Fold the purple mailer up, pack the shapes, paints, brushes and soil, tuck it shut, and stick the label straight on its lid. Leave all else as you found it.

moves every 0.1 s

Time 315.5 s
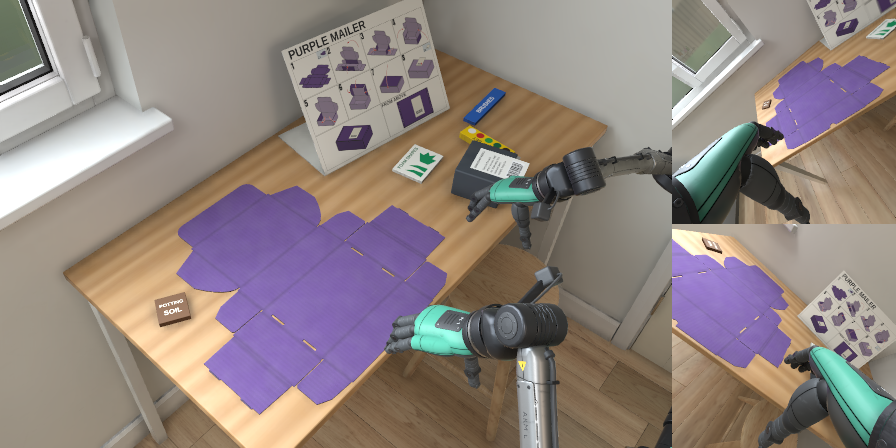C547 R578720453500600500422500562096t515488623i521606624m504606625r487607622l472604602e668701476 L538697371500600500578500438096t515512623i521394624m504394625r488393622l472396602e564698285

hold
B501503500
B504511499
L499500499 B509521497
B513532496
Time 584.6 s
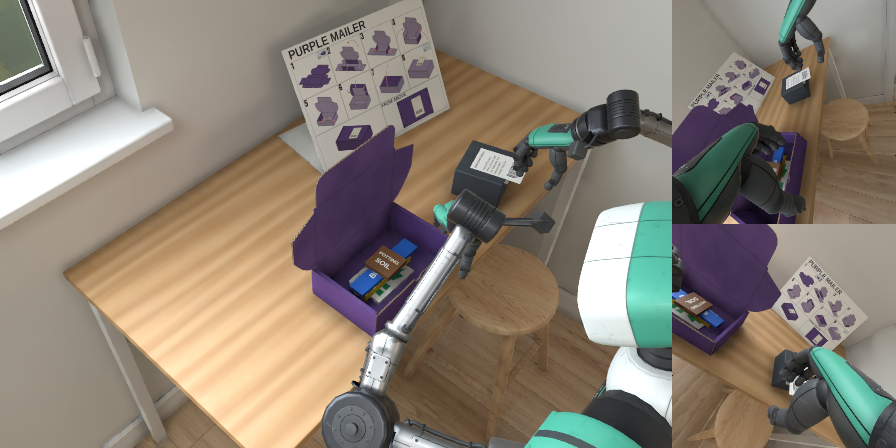C547 R598706476501600500427500569044t515518624i521576625m504577625r488577621l473579609e692699466 L557707430501600501493501400078t515500624i521407625m504407626r487407622l472405607e513706350

B489461484
B488458483
B489461484
B491469487
B494480492
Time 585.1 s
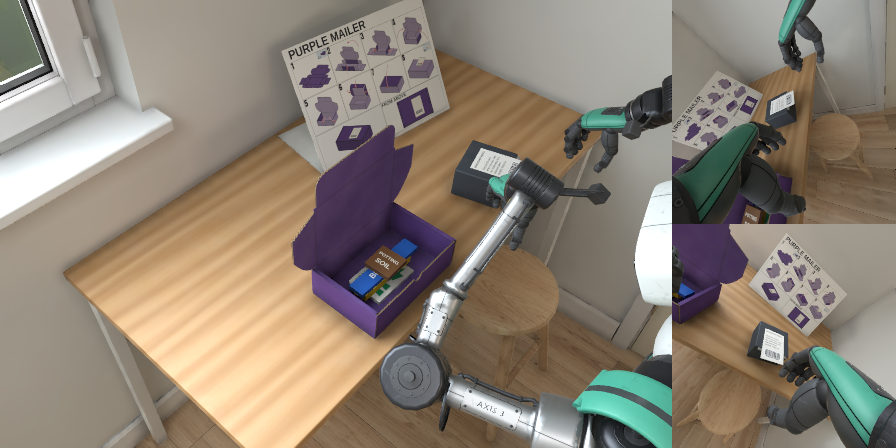C547 R626706489499600500432500573044t515518624i521576625m504577625r488577621l473579609e717699473 L583706446500600501487500401078t515500624i521407625m504407626r487407622l472405607e532706368

hold
hold
hold
hold
hold
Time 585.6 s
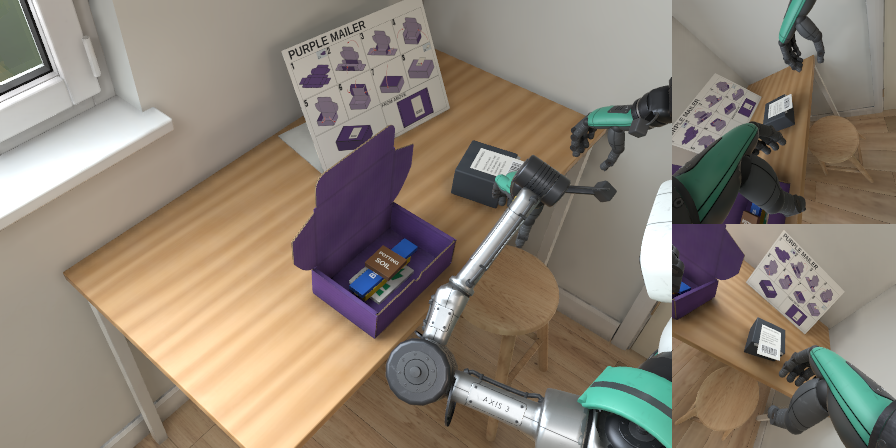C547 R628706489500600500432500573044t515518624i521576625m504577625r488577621l473579609e720699473 L584706446500600501486501401078t515500624i521407625m504407626r487407622l472405607e534706369

hold
hold
hold
hold
hold
R500500500 L500500500
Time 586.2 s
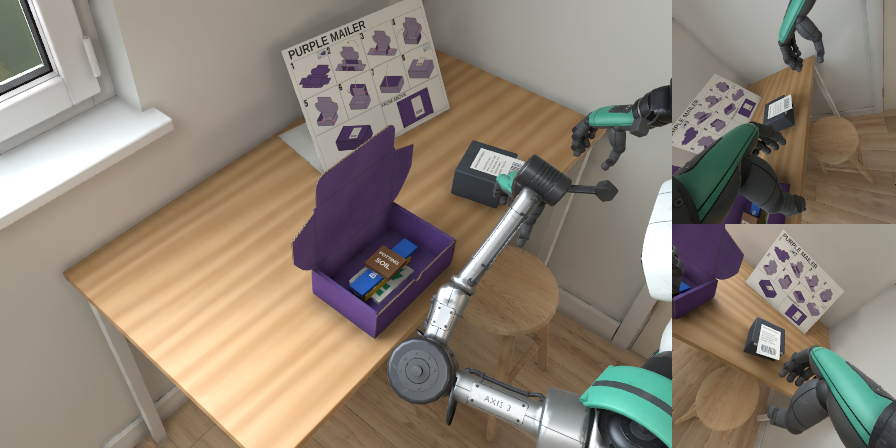C547 R628706490500600500432500573044t515518624i521576625m504577625r488577621l473579609e720699473 L585706447500600501486501401078t515500624i521407625m504407626r487407622l472405607e534706369

R500501500 L500501500
Re504493496 Le501497495
Re507487494 Le502493491
Re509482492 L500499499e503490489
R500502499e509482492 L500502499e503491488
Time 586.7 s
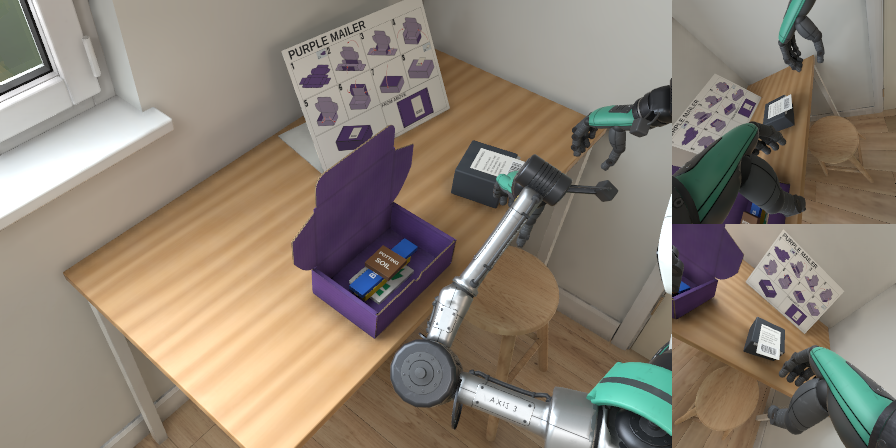C547 R628706490500600500432500573044t515518624i521576625m504577625r488577621l473579609e722695471 L585706446500600501486501401078t515500624i521407625m504407626r487407622l472405607e534703367

Re509480491 Le504489487
Re509478491 Le505487486
Re509477491 Le505486485
Re508478492 Le505486486
R501500500e507479493 Le506486487
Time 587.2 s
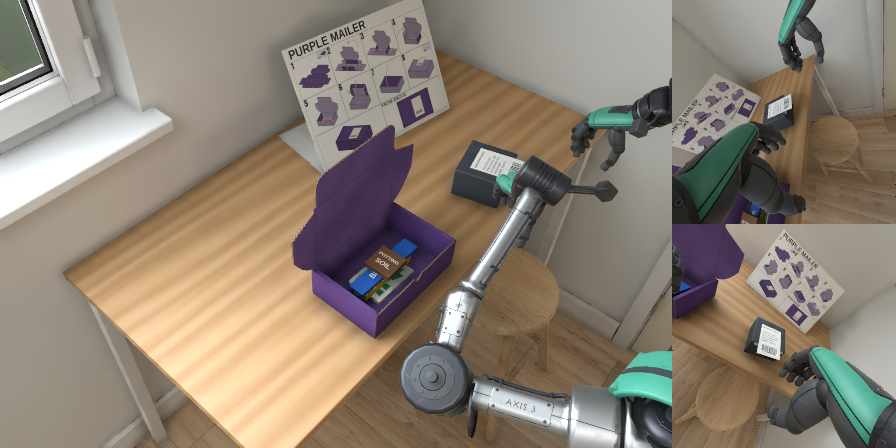C547 R628706489500600500432500573044t515518624i521576625m504577625r488577621l473579609e727683467 L585706446500600501486501401078t515500624i521407625m504407626r487407622l472405607e537696359

Re506479493 L500500500e506486487
R500499500e505479494 Le506484487
Re504481495 Le505485488
Re503484496 Le505488491
R500500500e503487497 L500499500e504491493
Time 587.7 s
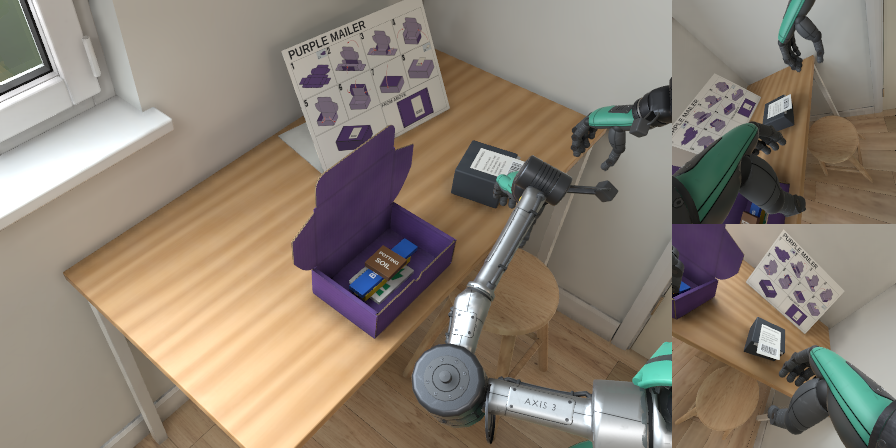C547 R628706489500600500432500573044t515518624i521576625m504577625r488577621l473579609e729673464 L585706446500600501486501401078t515500624i521407625m504407626r487407622l472405607e540689353

R500499500e502491498 Le503493495
R500498500e500494499
hold
hold
hold
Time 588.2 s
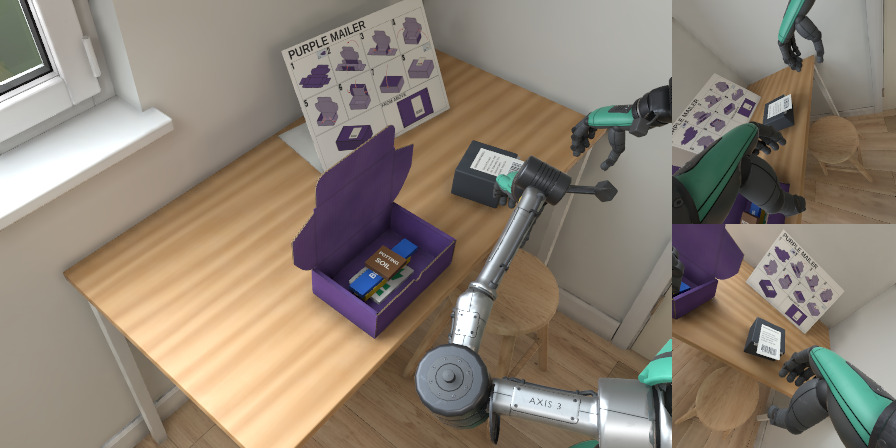C547 R628706490500600500432500573044t515518624i521576625m504577625r488577621l473579609e730671464 L585707447500600501486501401078t515500624i521407625m504407626r487407622l472405607e541687352

hold
hold
R484496502495500506500 L489493499502494500500t500498500i500503500m500502500r500502500l500502501
R466494505489499512500 L479487499503488501500t500492500i500508500m500508500r500508500l501507502
R458493506487499514500 L473485499504485502500t500488500i500512500m500512500r500512500l501511502
R458493506487499514500 L474486500503485502500t500489500i500512500m500512500r500512500l500511501
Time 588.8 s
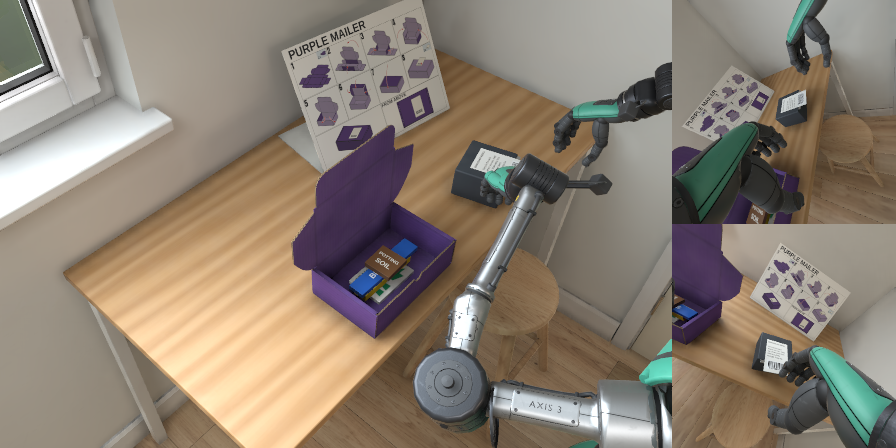C547 R616704491487598487431500573044t515518624i521576625m504577625r488577621l473579609e723674467 L577702447498600504500504400064t515493625i521414625m504414626r487414622l473412609e539685349

R459493506487500515500 L475485500504485501500t500489500i500512500m500512500r500512500l500512500
R459493506487500515500 L475484500504485501500t500490500i500512500m500512500r500512500l500511500
R459493505487500515500 L474485499504485502500t500491500i500507500m500507500r500507500l500506500
R458493505487499515500 L474485499503486502500t500491500i500505500m500506500r500505500l500505500
R458494506487499515500 L475485499503486502500t500498499m500502499r500503500l500503500
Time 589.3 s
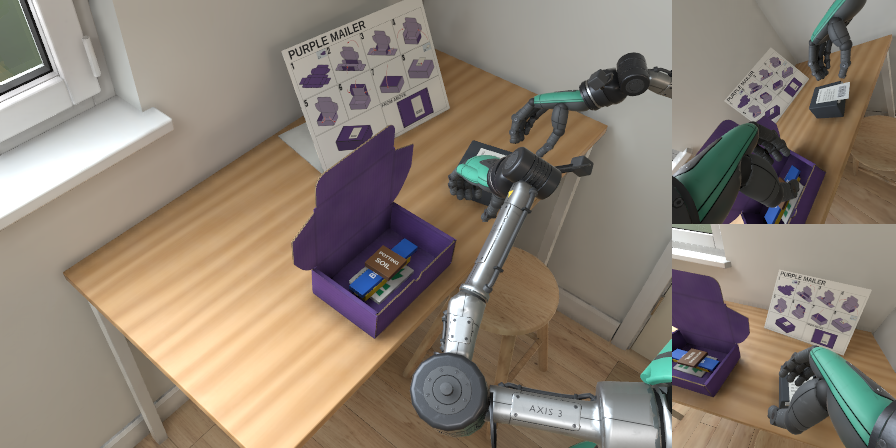C547 R593700493463586464430500572044t515518624i521576625m504577625r488577621l473579609e709680472 L563695447494599510527511404034t515478625i521429625m504429626r487429622l473426609e538682347

R458495506487500515500 L475485500504485502500t501488497i499509498m500506498l500503500
R458494506487500515500 L475485500504485502500t500500499i500501500m500501500
R458494505487500515500 L475485500504485501500t501490498i500504499m500502500e499491500
R458495505487500515500 L475485500504485501500t499503502i500497501m500499501e498490498
R458495505487500515500 L475486499504485502500t500497500i500502500m500501500
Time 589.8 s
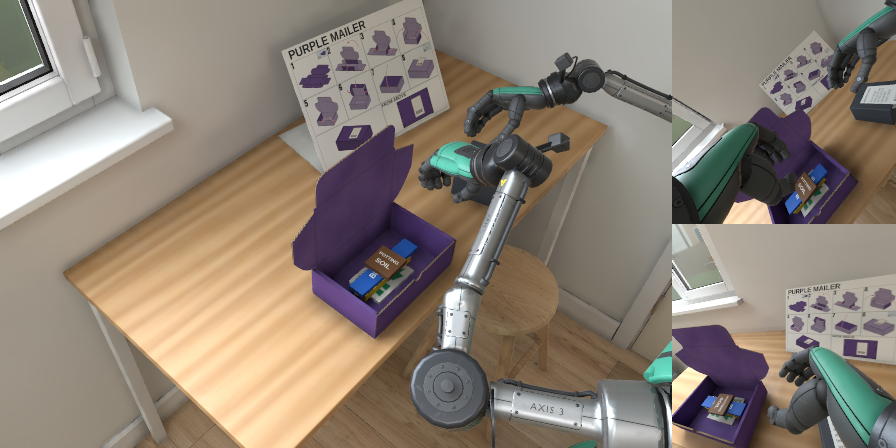C547 R570697495444562445430500571044t515518624i521576625m504577625r488577621l473579609e691688473 L550687447489598515552519416021t516470623i521434625m504432625r487431622l473429609e537678346

R458495505487500515500 L474486499503485502500t499505502i500497501m500499501
R457495505487500515500 L475485500503486502500m500499500
R457496505487500514500 L475485500504486502500i500498500
R460496504488500513500 L477486500504486502500t500501500
R475497502492501509500 L485491500502491501500
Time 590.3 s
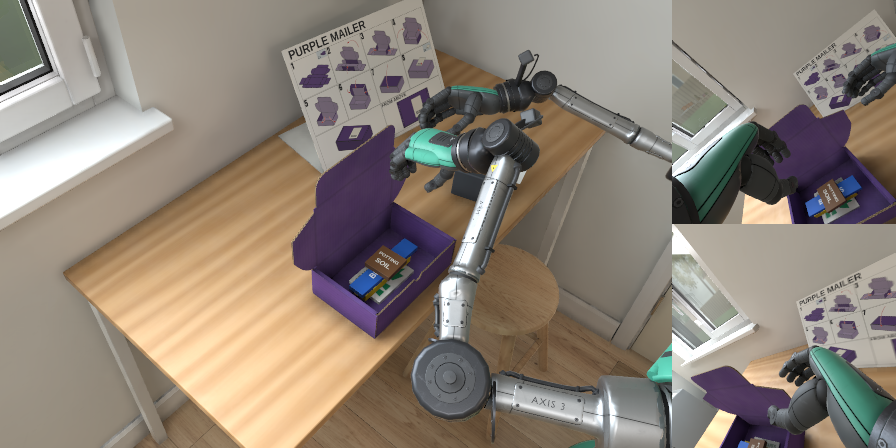C547 R548693497433531433429499570044t515518624i521576625m504577625r488577621l473579609e668695468 L536680447481597517571525434028t515475625i521432625m504431625r487431622l473429609e537675348

R491498501
hold
R501499500
hold
hold
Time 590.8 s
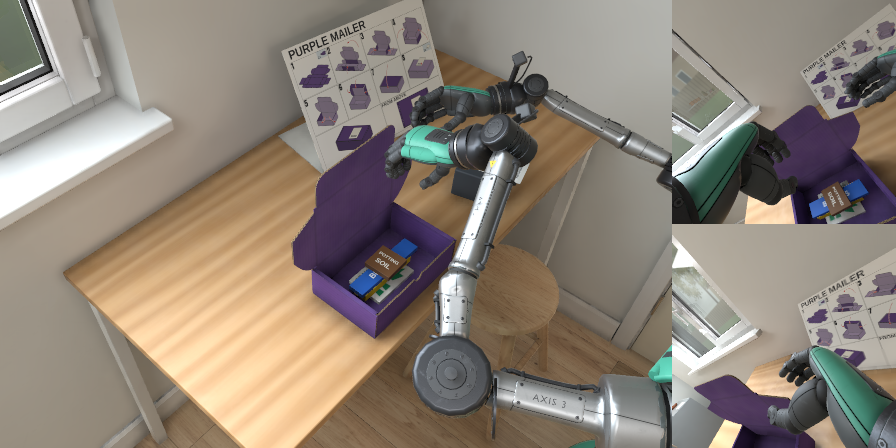C547 R545693498431527433430498571044t515518624i521576625m504577625r488577621l473579609e665695467 L535679447481597517573526436028t515474624i521432625m504431625r487431622l473429609e537674348

hold
R500499499
R500499499
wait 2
R490504492t500505500i500495500m500495500r500495500l500495500 L491496521
R481508484 L483492542
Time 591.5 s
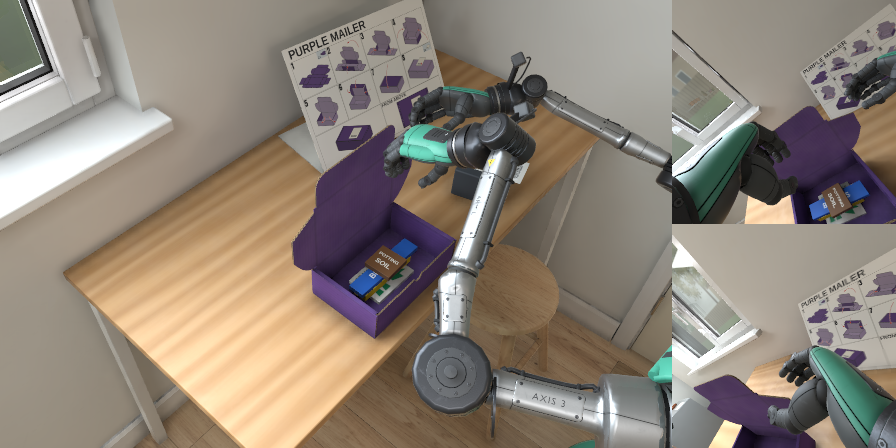C547 R544693496431527433430498571042t515518624i521575625m504576625r488576621l473578609e664696466 L533678450481597517573526436028t515475624i521432625m504431625r487431622l473429609e538674351

R477510481i500495500m500495500r500495500l500495500e488501495 L479491552
R478510482500501500500t500503500i500495500m500495500r500495500l500495500e489501495 L479492552501501500500
R479508481t500503500m500495500r500496500 L482496544
R480507480t500503500m500497500l500497500 L487503533
R481507481 L493517518
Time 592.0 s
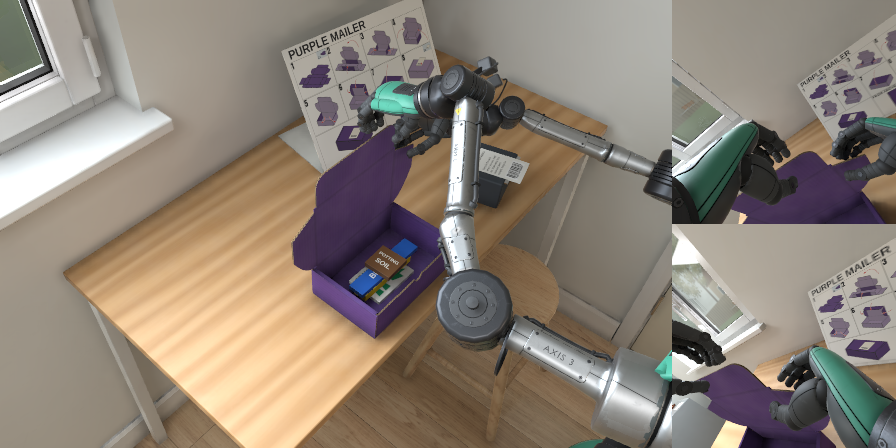C547 R532699486431527433430498571029t516524624i521568625m504568625r488568621l473571609e657697463 L524676474482597517572525435028t515475624i521432625m504431625r487431622l473429609e547668370

R483507483t500511498i500494499m500497499 L499526506e499511498
R489504489t499500500i500499500m500499500 L501520500
Rt500507498i500496499m500498499 L500507499
Rt500496501i500503501m500501501
Rt500499501i500499501m500498501r500498500l500497500
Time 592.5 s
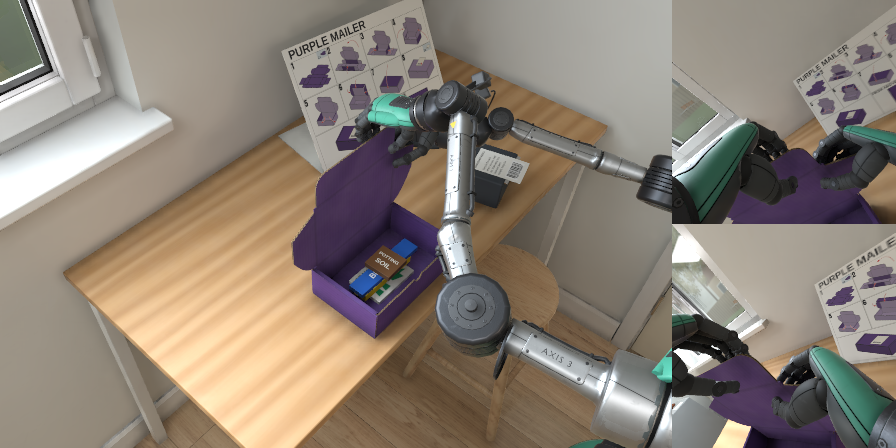C547 R527701481431527433430498572020t515530623i521564625m504566625r488568621l473570609e654697461 L524684476481597517572526436028t515475624i521432625m504431625r487431622l473429609e547671369

Rt500500502i500497501m500496501r500496500l500495500
R500500500t500503501i500494500m500495500r500496500l500495500
Rt500505500i500493500m500494500r500496500l500495500
Rt500506500i500493500m500494500r500496500l500495500
Rt500506500i500493500m500494500r500496500l500495500
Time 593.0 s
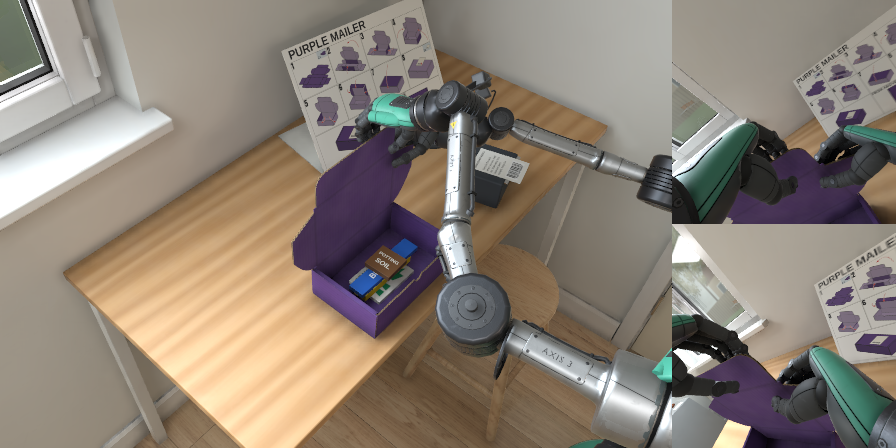C547 R527701482431527433430498572011t515533625i521558626m504559626r488563621l472563609e654697461 L524684476481597517572526436028t515475624i521432625m504431625r487431622l473429609e547671369

Rt500505500i500493500m500494500r500496500l500495500
Rt500506499i500494499m500494499r500496500l500495500
Rt500506500m500495500r500496500l500495500 L502499498
Rt500502499i500496499m500499499r500494500l500494500 L510501491
Rt501514495i499491497m501497498r500490500l500492500 L519503483
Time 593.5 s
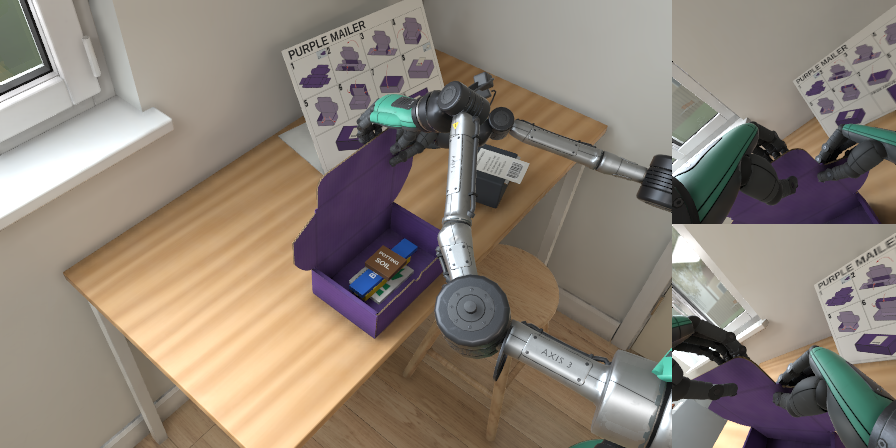C547 R527701482431527433430498572000t515537625i521553626m504553626r488556621l472555609e654697461 L525684474481597517572526436028t515475624i521432625m504431625r487431622l473429609e546672368

Rt503525489i498484494m501494496r500491500 L522508480
Rt504534483i498483492m501492496l501498499 L521513481m500501500
Ri499487494m500494497r501495497l502497499 L518521485
Rm500496498r501494497 L513529489i500504500m500504500r500502500
Rl502497499 L507535494498500499500i500504500e498513491
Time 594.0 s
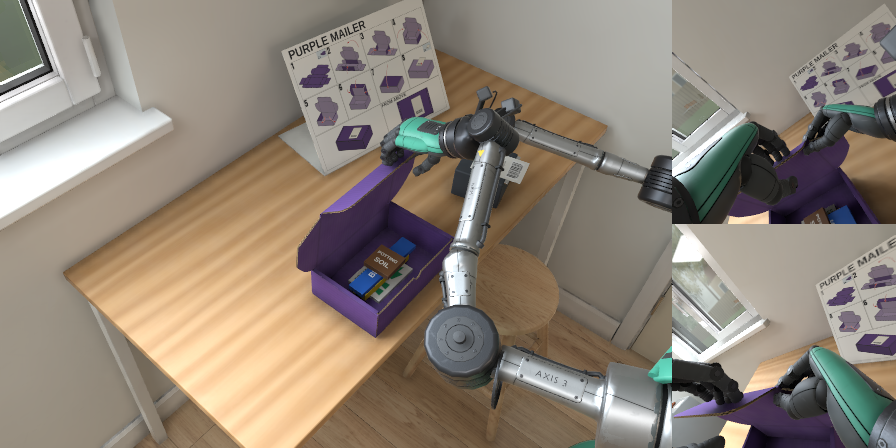C547 R528701481431528433430497571000t514537625i520548625m504550624r487552622l471552610e654697460 L535690466480596519572528436030t515474624i521431625m504429625r487431622l473429609e542678361

Rr501494497l503496498 L502536498i500503500m500505500e499512493
R499500502 L500525500
Rr502493497l502497499 Li500499500m500505499
L499504500i500499500m500500499
Li500499500m500498500
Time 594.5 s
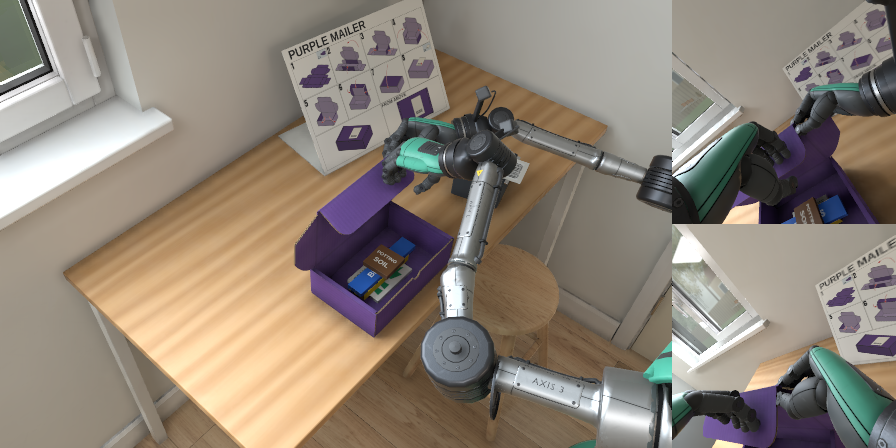C547 R527700481431527433430497571000t514538624i520549625m504551624r488552623l472552610e654697460 L536699465480596518572527436026t515474624i521433625m504434625r487432622l473429609e542682359

Li500499500
Rt504525489i500489495m500496498r500495498l501498499 L498500499
Rt501509497i500496498m500498499r500498499l500499500 L492484494
Rt500499500i500501500m500501500r500501500l500501500 L484468487t500503500i500496501m500497500r500497500l500497500
Rt500499500 L475464479501500498500t500509500i500489501m500490500r500491500l500492500
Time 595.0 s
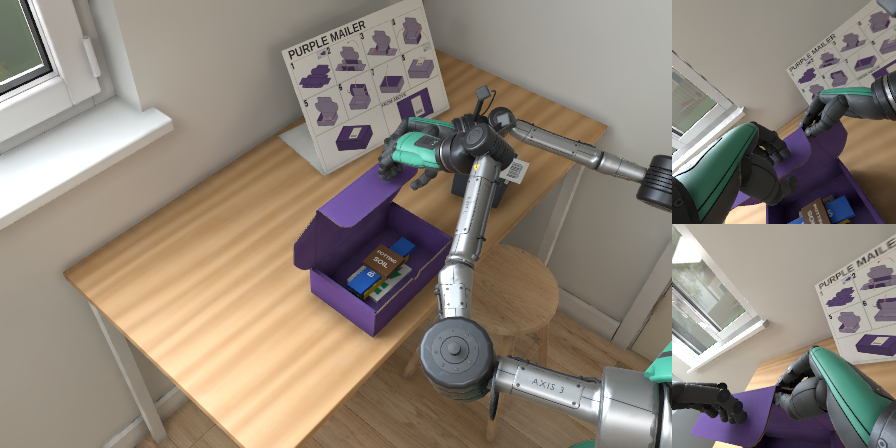C547 R527701482431527433430498571000t515536625i520550625m504551624r487552623l471552610e654697460 L533693462481597518572526436029t515475624i521431625m504432625r487431622l473429609e541679357

R501500500t500499500i499502500m500502500r500502500l499502500 L470470473503500496500m500488500r500491500l500491500
R501499501t500499500i499502500m500503500r500503500l500502500 L471479466506501493500i500494500m500493500l500494500e487497462
R502499502t500495499i499508500m500506500r501507500l501508500 L476486460509501489500i500499499m500499500e488502453
R503499503502500499500t500491500i500514501m500511501r501513500l501513500 L478491457510501486500e492507448
R504499504503500497500t500486500i501517500m500512500r500516500l501515500 L479493457511501486500e496507448
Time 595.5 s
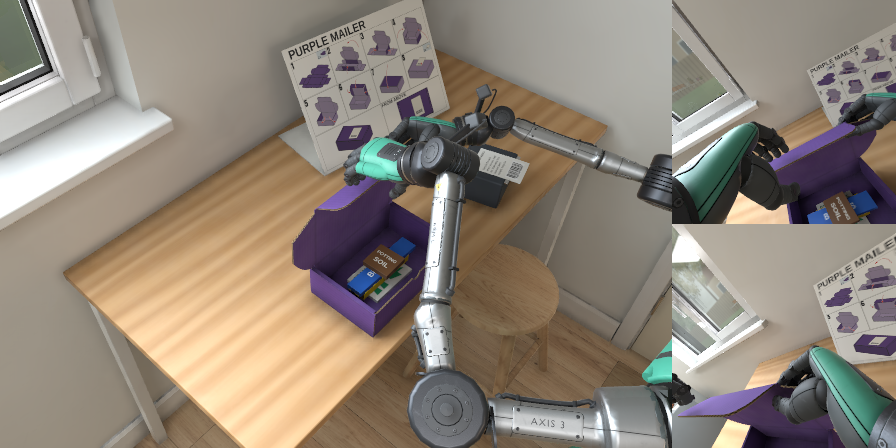C547 R528701482431528433430498572013t515531624i519558626m504558625r488560623l472561610e654697461 L519683445496596529575522438046t515483624i521423625m504422625r487422622l473420609e535679337

R506499506505499494500t500491500m500513501r500511499 L477498461511501486500e499506450
R508500508508498492500i501507499r499506499l501507499 L475503465510501486500
R509500511511498489500i501503500l500505499 L473505468510501486500
R509500512512497487500i501501500 L472506470511501486500
R509501511512497487500 L470508474511501486500
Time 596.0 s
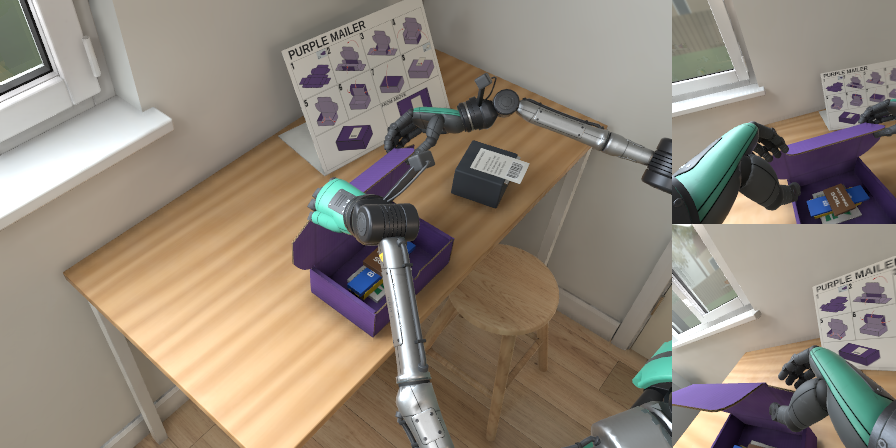C547 R532701487439549437428499569035t515522624i521571625m504571626r487571622l473574609e655690465 L506684427520586547579514440046t515483624i521423625m504423625r487422622l473420609e537681313

R508501510511498488500 L468510478510501487500
R507501509509499491500 L465514487509500488500
R505500507507499494500 L461517496509500488500
R503501503504499496500 L457520506509501488500
L458521512509500490500
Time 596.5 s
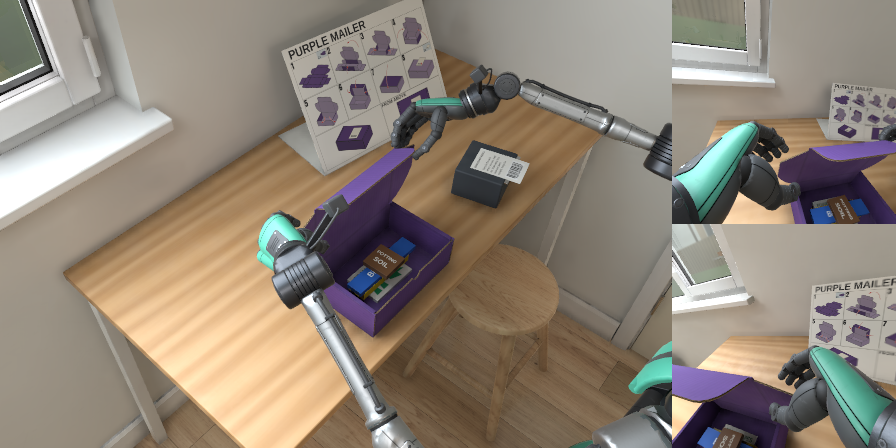C547 R536703491449566444426499567035t515522624i521571625m504571626r487572622l472574609e654684466 L487691422539569560580506441046t515483624i521423625m504423625r487422622l473420609e538686314

L474515510505500494500
R500499500 L491506504
hold
L501499499500499501500
L501500500
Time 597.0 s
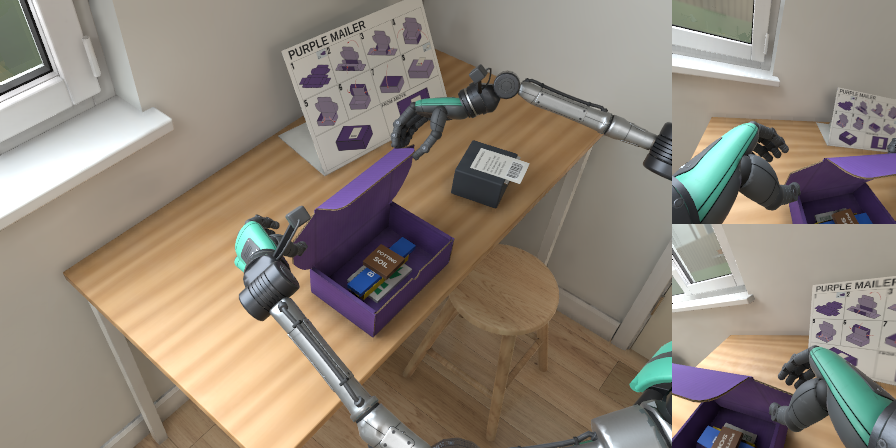C547 R536703491450566444426500567035t515522624i521571625m504571626r487572622l472574609e654683466 L481695425543564563581504441046t515483624i521423625m504423625r487422622l473420609e537688321

hold
Rt500503500i500498500m500497500r500497500l500497500 L501501502t500497500i500502500m500503500r500503500l500502500
R500501498500501501500t500506500i500495500m500495500r500495500l500495500 L505506508t500494500i500507500m500508500r500509500l500507500
R499503496t500502500i500498500m500498500l500495500 L510513515501499500500i500511500m500510500r500511500l500511500
R499505496500502501500t501508498i500497499m500498499 L513518518t500495500i500504500m500505500r500506500l500504500
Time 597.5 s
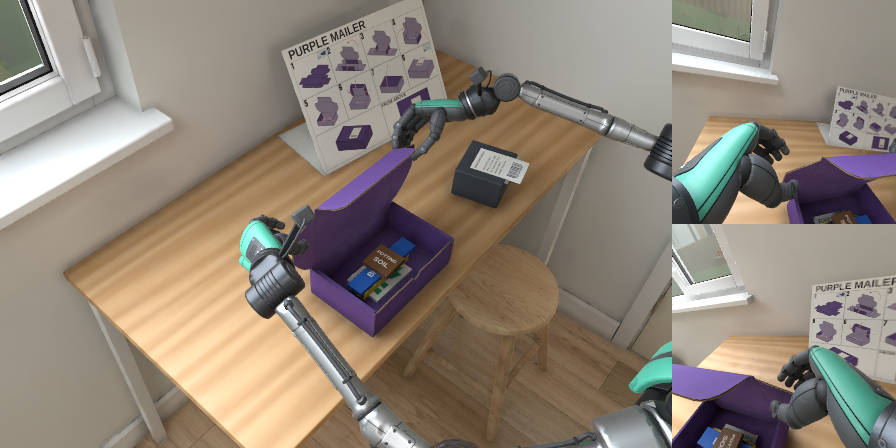C547 R535703491449566445426499567027t515526624i521568625m504568626r487567622l472570609e655684466 L483698428542564564581505442034t515479624i521429625m504430625r487430622l472427609e538690322

R498504496500502501500t500501500i500498500m500499500 L512519519500499500500t500496500i500504500m500504500r500503500l500504500
R498503495501502501500t501506499i500497500m500497500e505500502 L512518519500499500500t500496500i500502500l500502500e502505504
R498502496501502501500t501512497i500493499m500496499 L511516517t500498500i500501500m500501500
R500501497t500499501i500500501m500500499 L508509511501499500500t501489497i500505499m500503499
Ri500502500m500501500 Lt500497499i500501500m500501500
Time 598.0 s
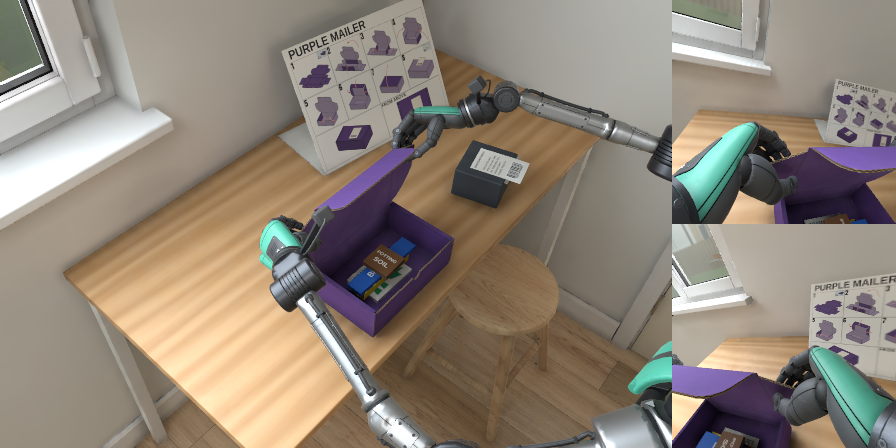C547 R534705489446565447429498570013t516536622i521563625m504564624r487567622l472569609e657685467 L489707437542564565582505443024t515473624i521433625m504433625r487433622l472431609e539693324

Rt499492502i500504501 Lt501491498i500504499m500503499
Rt500500501i500497500m500498501r500497500l500497500 Lt499503502i500499501m500501501r500503500l500502500
Rt500505500m500496500r500495500l500495500 Lt499500502i500502501m500504501r500506500l500505500
Ri500494500m500495500r500495500l500495500 Lt499500502i500502501m500504501l500505500
Rt500506500i500494500m500495500r500495500l500495500 Lt500495500i500505500m500506500r500506500l500506500
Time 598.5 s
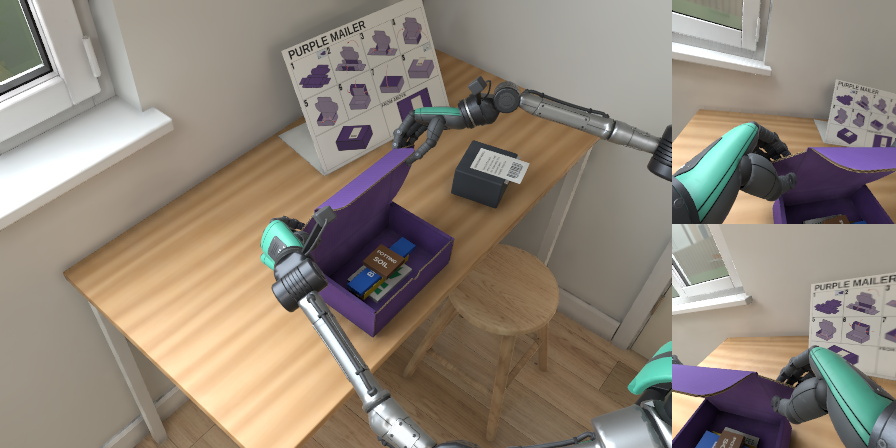C547 R534705489446565447428498570015t515533625i521562626m504562625r487562622l472565609e657685467 L489707437541564565582505443017t515469625i521436626m504438626r487438622l472435609e539693324

Rt500505500i500494500m500495500r500495500l500495500 Lt500494500i500506500m500506500r500506500l500506500
Rt500505500i500494500m500495500r500495500l500495500 Lt500494500i500506500m500506500r500506500l500506500
Rt500505500i500494500m500495500r500494500l500495500 Lt500495500i500506500m500506500r500506500l500506500
Rt500505500i500494500m500495500r500494500l500495500 Lt500494499i500506499m500506499r500506500l500506500
R500500500500501501500t500505500m500495500r500495500l500495500 L501500499500499500500t500494499i500506499m500502499l500505500
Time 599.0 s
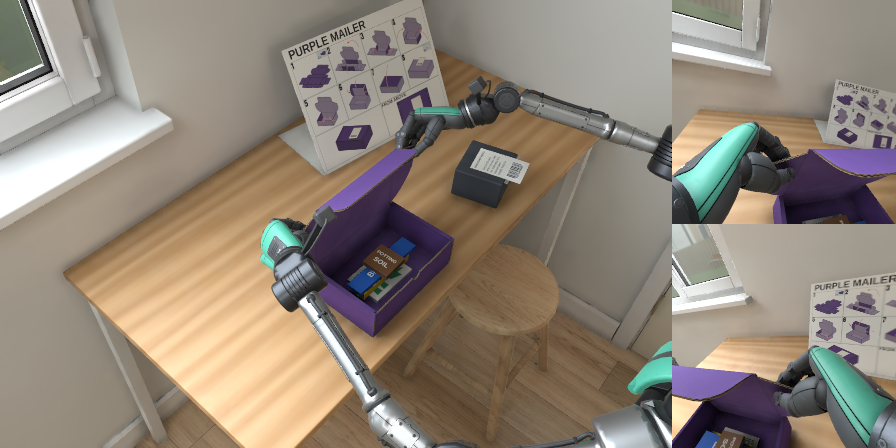C547 R534705489446565447428498570001t515538625i521554626m504555626r487555622l472557609e657685467 L489707437541564565582505443001t515462625i521445626m504446626r487446622l472444610e539693324

R502501498501508503500t500507498i499495498m500499499r501498499l500493500 L503501498502495501500t501491497i500503498m500502498r501502499l500505500
R505502494502514506500t502518493i499491496m500497498r501497499 L505501497504491502500t502481493i499507497m501505498r501504498
R507502491502516508500t503528486i499486493m501495496r501495498 L507501497505488503500t503472487i499512494m501508496r501505498
R506502490502516508500t503529485i499484492m501494496r501496498 L508502498505487503500t503472487i499514494r500504498l501503499
R504502489502516508500t503529486i498482492m501493496r501495498l501498499 L510502498506485503500m500508496
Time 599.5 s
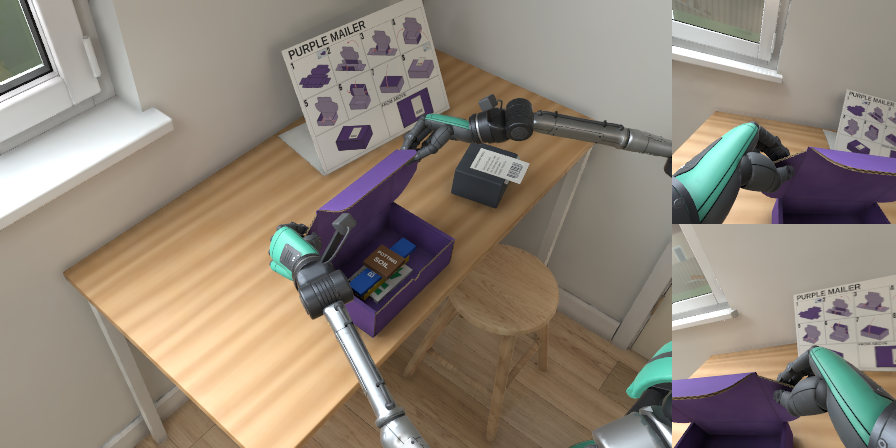C547 R536706487430561463446488584000t516541624i524553626m504553624r488553622l472551609e667689470 L490707436527561575590512458000t516459624i522446625m504447625r487448622l472448610e540694315

R502501488502516509500r500496498 L512502499507484502500i498514494r501504498
R501501487502517509500i495483493m500494498r500497499 L513502501508485503500r501503499
R500501487502517509500t503528487i500482492l502499500 L513502504509485503500i497515493
R498501487502517510500e492529481 L513502505509484503500
R496501486502516510500t503526487i497479490 L514502506509484503500
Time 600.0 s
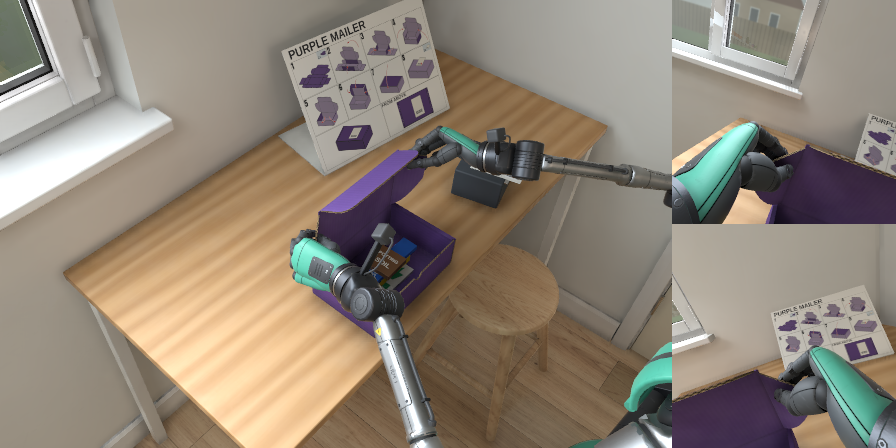C547 R538706484416552488473479594000t516542624i521555627m504553625r488552621l472550609e669704464 L493707435502552586597521485000t515457624i519444625m504447625r488449621l473450609e546705311

R495501486502516510500 L513503507509484503500t503476488i501518492
R495501485502516509500 L513503507509483503500
R494500483502516509500t501525488i496479491 L513503508508483503500
R493501482502515509500 L514503509508484503500t503477489i504520492r500501500e529531529
R492502481502514509500 L516504510508485503500e528525528
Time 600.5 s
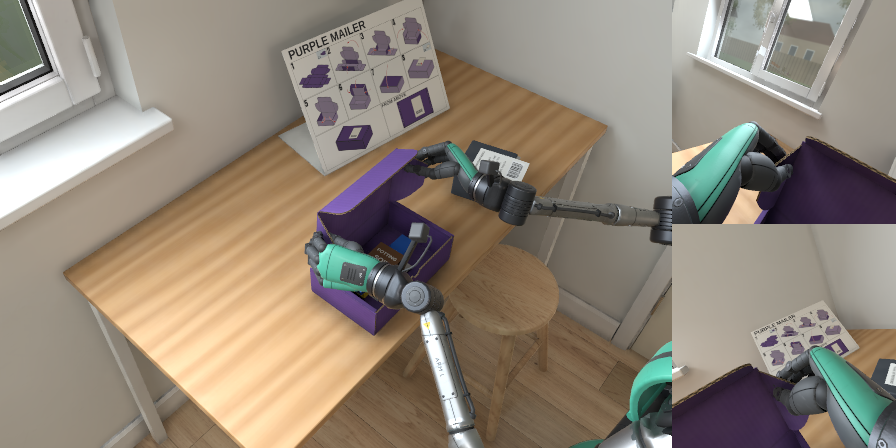C547 R537706480410538521511473596000t519544624i527557627m504553625r488551621l473549609e661714452 L497707436468537587593528523000t515456623i518442626m503447625r488451620l473451609e561724323

R494504479503512508500t500525488i493479492m500493497r500498499 L519506509508488503500t503475488i502518493
R501507475503507506500 L523509503505493502500
R507512472502502503500e503511490 L526515496502498501500
R511517472e511511495 L527518493501501500500
R512521474e514511496 L525523491
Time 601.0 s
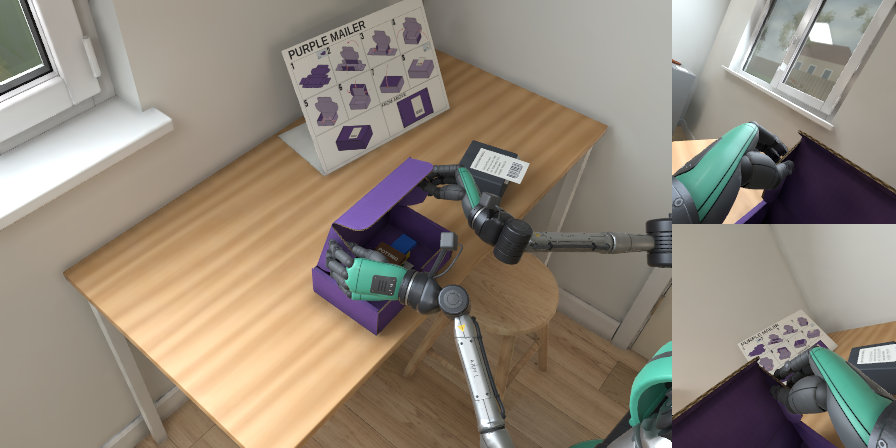C547 R542711473411529536529472592000t524544624i531560628m504552625r488549620l473549609e659720445 L505711432453528584587529539000t519453623i520436627m503442627r488451621l473451609e572732324

R511526477 L522529492
R508529479 L519533493
R505532482 L515537494e514504483
R503530485 L512537496e511503486
R500520489 L508526500e506501492
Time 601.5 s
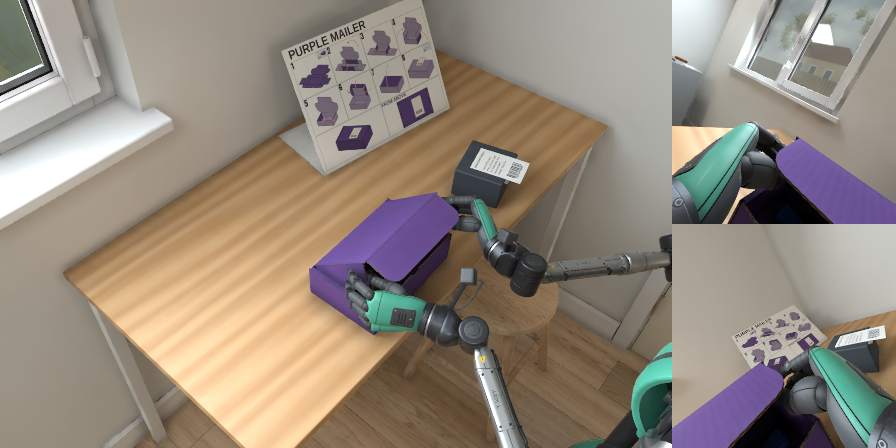C547 R550724466411527536528472592000t521543624i532561628m504552625r488549620l473549609e667726442 L513724425453527584587530539000t519452622i521436627m503442628r488451621l473451609e580734315

hold
R494502495
hold
Rt499520491i489482495m501496498 Lt499485492i500519494m501510495
R494501495t499507497i496494499m500499499 L502507505t500495498i500507499m500503499
R494500496t500499500i502500500m500500499r500501500 L501506505t500501500i500499500m500499500r500499500l500499500
